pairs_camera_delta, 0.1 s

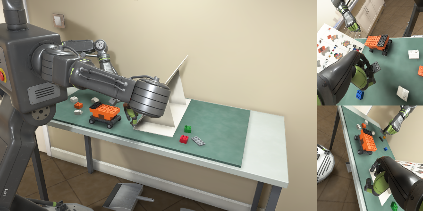R -116 74 1157, 3 87 50, -42 -44 80, 12, tips 18 28 107, 18 66 108, 7 43 74, -10 40 66, -21 39 59. L -271 -86 1417, -5 89 46, -49 -42 76, 8, tips 18 -31 107, 18 -63 108, 7 -45 63, -10 -42 56, -22 -42 51. Base. Camera 693, 4 -89 -45

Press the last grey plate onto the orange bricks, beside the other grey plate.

R: position x=+36 y=+17 z=-21 rotation rx=-1.0 ry=+7.9 rz=+4.1 grip=-1 thumb thumb_x=+0 thumb_y=+1 thumb_z=+0 index index_x=+0 index_y=+0 index_z=+0 middle middle_x=+0 middle_y=+0 middle_z=+0 ring ring_x=+0 ring_y=+0 ring_z=+0 little little_x=+0 little_y=+0 little_z=-1 | L: position x=+13 y=+7 z=-38 rotation rx=-0.4 ry=+0.6 rz=+0.0 grip=-8 thumb thumb_x=+0 thumb_y=-8 thumb_z=-4 index index_x=+1 index_y=+8 index_z=-4 middle middle_x=+0 middle_y=+0 middle_z=+0 ring ring_x=-1 ring_y=+0 ring_z=+1 little little_x=+0 little_y=+0 little_z=+0 | base forward=+0 left=+0 turn_left=+0.0
